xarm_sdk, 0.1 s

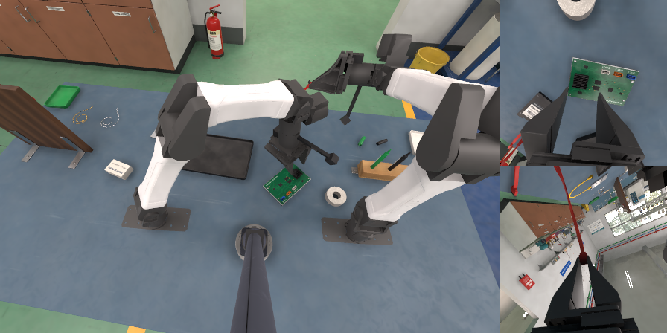R 435 -152 1054, 27 95 -14, -90 31 32, 13. L 232 -122 915, -4 -10 -99, -71 71 -5, 52. Camera -94 4 1478, 49 3 -87, 7 -100 0
right.set_servo_cartesian([434.8, -151.7, 1054.3, 114.1, 69.7, -173.3])
right.set_gripper_position(148)
left.set_servo_cartesian([231.9, -121.9, 914.5, -177.3, -5.6, -135.3])
left.set_gripper_position(587)

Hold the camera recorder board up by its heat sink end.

right.set_servo_cartesian([434.8, -151.7, 1054.2, 114.2, 69.7, -173.2])
right.set_gripper_position(35)
left.set_servo_cartesian([232.5, -122.5, 902.5, -177.4, -5.4, -135.2])
